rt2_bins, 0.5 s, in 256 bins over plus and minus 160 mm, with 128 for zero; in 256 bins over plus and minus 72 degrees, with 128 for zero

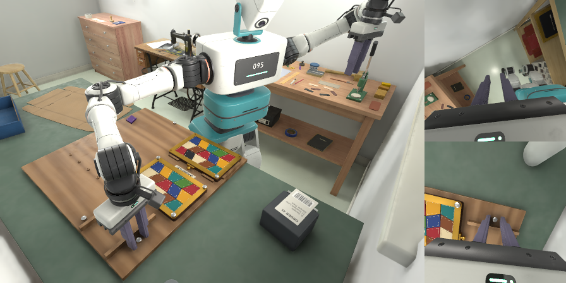R 432 -579 28, -1 0 -100, 43 -90 0, 29. L 329 301 261, 0 0 -100, 0 -100 0, 29. Base. Camera 817 -608 602, -67 42 -61, 52 86 2

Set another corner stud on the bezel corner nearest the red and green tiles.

0 128 128 128 128 128 128 255 128 128 128 128 128 128 197 128 128 128
